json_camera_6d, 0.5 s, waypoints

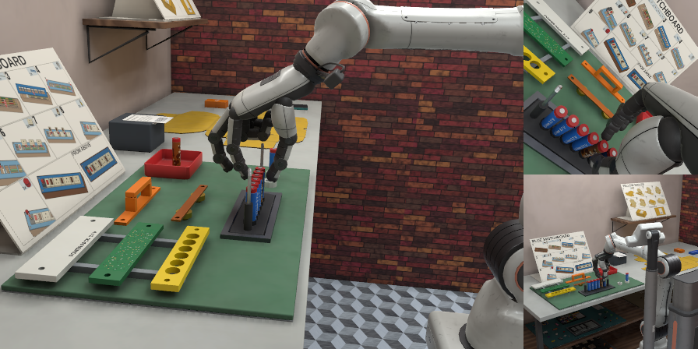R -5 -11 965, -3 89 46, -99 -8 10, 45, tips 30 42 177, 29 89 178, 6 127 178, -14 57 94, -30 56 84. Base. Camera 368, 4 -95 -30
{"arm": {"position": [-0.005, -0.011, 0.965], "rotation": [-0.123, 0.454, -0.882, -0.992, -0.080, 0.097], "gripper": 0.045, "thumb": [0.030, 0.042, 0.177], "index": [0.029, 0.089, 0.178], "middle": [0.006, 0.127, 0.178], "ring": [-0.014, 0.057, 0.094], "little": [-0.030, 0.056, 0.084]}, "base": [0.000, 0.000, 0.000]}

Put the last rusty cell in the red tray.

{"arm": {"position": [-0.005, -0.012, 0.964], "rotation": [-0.124, 0.454, -0.882, -0.992, -0.080, 0.099], "gripper": 0.036, "thumb": [0.030, 0.049, 0.177], "index": [0.030, 0.084, 0.178], "middle": [0.006, 0.127, 0.177], "ring": [-0.014, 0.058, 0.093], "little": [-0.030, 0.056, 0.084]}, "base": [0.000, 0.000, 0.000]}
